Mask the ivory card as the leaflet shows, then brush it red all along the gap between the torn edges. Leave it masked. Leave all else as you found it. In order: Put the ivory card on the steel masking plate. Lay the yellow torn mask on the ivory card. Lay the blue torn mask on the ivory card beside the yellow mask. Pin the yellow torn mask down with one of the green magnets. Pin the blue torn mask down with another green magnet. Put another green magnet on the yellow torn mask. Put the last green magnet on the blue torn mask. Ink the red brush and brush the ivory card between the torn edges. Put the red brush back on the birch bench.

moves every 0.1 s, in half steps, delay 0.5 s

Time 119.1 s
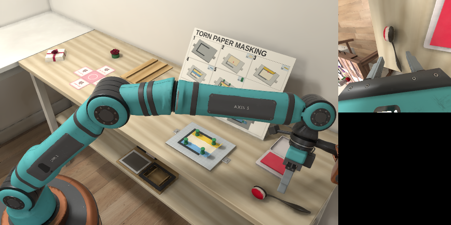C538 R581686398472590467546543578060

hold
hold
hold
R488520492500500500460
R478544485500500500460
R474554481500500500465
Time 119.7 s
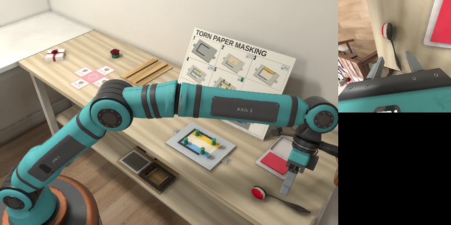C538 R581686397472590467546543578060

R481542485
R488520492
hold
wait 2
R497496500500500500485
hold
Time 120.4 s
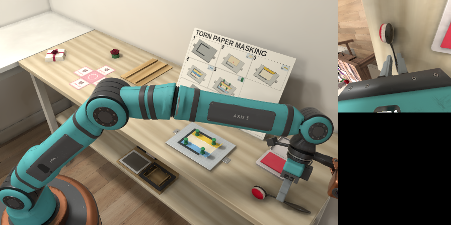C538 R578695394472590467546543578015

hold
hold
hold
hold
R502478507503502494500
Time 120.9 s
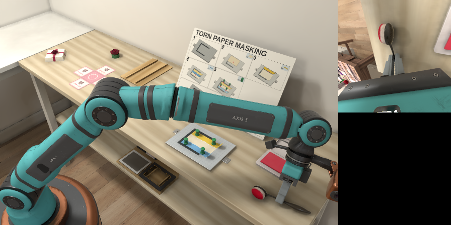C538 R577696394472590467546543578004

R506460514507502490500
R510454521515502478500
R512466522522504471500
R513476524527504465500
R513474527530504463500
R516474529530504463500
R516472529529506461500
R519474529529506461500
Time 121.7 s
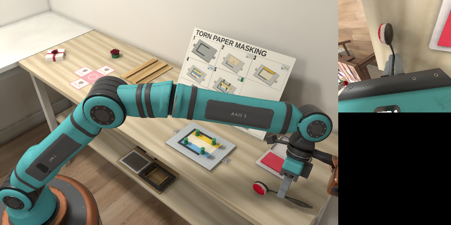C538 R578691396476592470548538579004

R518474531529506461500
R518476531529504461500
R516480529529504461500
R516482529529504461500
R516484529530506463500
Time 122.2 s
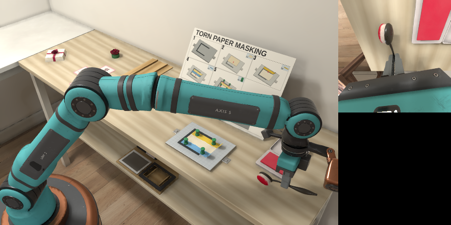C538 R582686402501600491557506582004

R516484529530506463500
R518488528530504463500
R516490527529504461500
R515492525529504461500
R512492522527506463500
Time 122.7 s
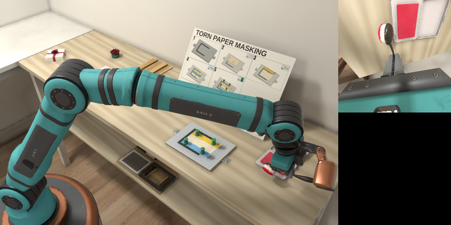C538 R587682409533594514557469576004

R510490521529504464500
R510496521523504470500
R510500521518502476500
R507502515510502487500
hold
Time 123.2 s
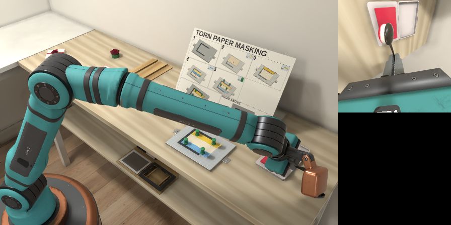C538 R591680415555578530547441566004

hold
hold
hold
hold
hold
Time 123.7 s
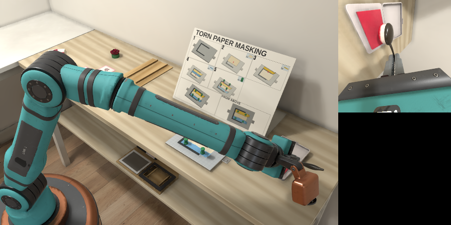C538 R594680419571559539534423554004

R496512502
R496526502
R496530502
R497522500
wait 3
R497500500
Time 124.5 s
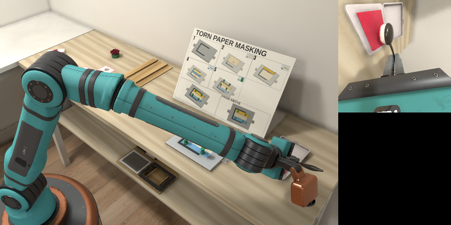C538 R594683420571558539534423553004

hold
hold
R476484510499498499500
R450468521499496499500
R417454534499494499500
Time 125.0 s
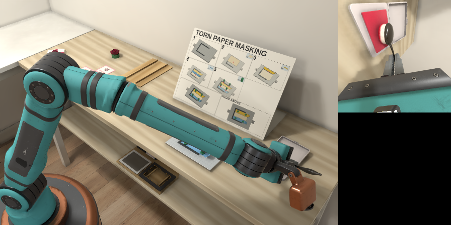C538 R594686419571558539534422553004

R395454541500492500500
R384466547499490501500
R378474550499490501500
R377486551499490501500
R377496551501490501500
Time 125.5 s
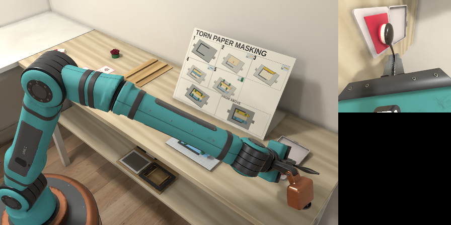C538 R591684421571558540534422553004

R378508550501488501500
R382516548501488501500
R403528540
R429536529500494500500
R461530515
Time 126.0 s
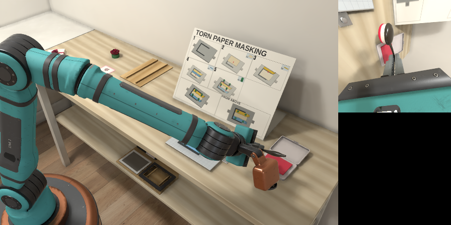C538 R566677431568558544530423556004

hold
hold
hold
R497506500
R497516500
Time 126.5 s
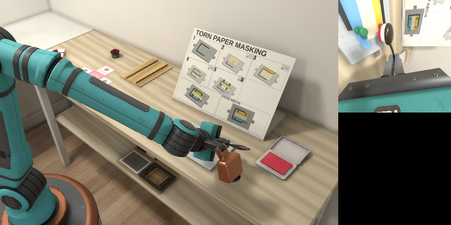C538 R543683441565558549526422557004

R497518500
R501512499
R512504487
R522500480
R510500490
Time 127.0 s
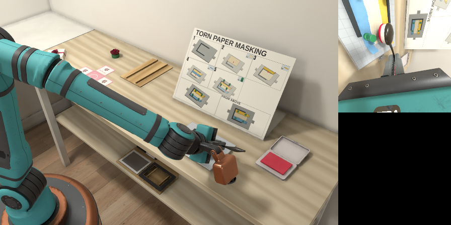C538 R542685441565558549526423557004

R486500512
R465498531
R458498538
R458498538
R457500536
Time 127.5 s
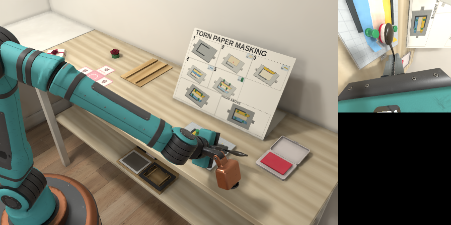C538 R544687439564558550526422557004

R457500536
R457500536
R458498535
R461498532
R472500523
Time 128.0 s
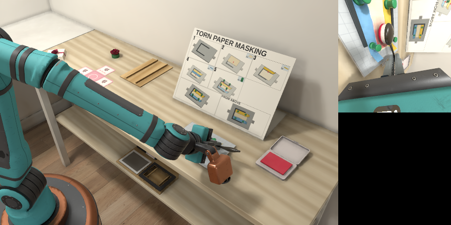C538 R537687446565558549526422557004

R488500510
R508500491
R522500480
R510498490
R488498510
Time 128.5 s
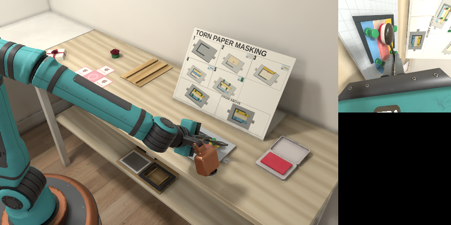C538 R529687452565558549526422557004

R476498519
R485498513
R507500493
R522498480
R521488478
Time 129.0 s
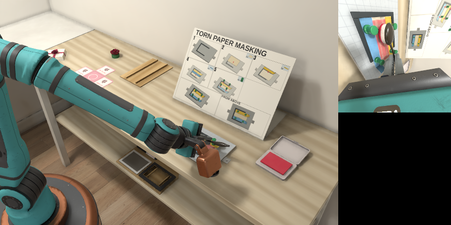C538 R531688451564558550527422557004

R512474487
R501460496
R497454500
R497456500
R497460500
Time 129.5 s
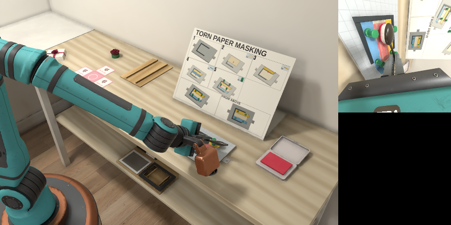C538 R531687451564558550527422557004

R497474500
R497486500
hold
hold
hold
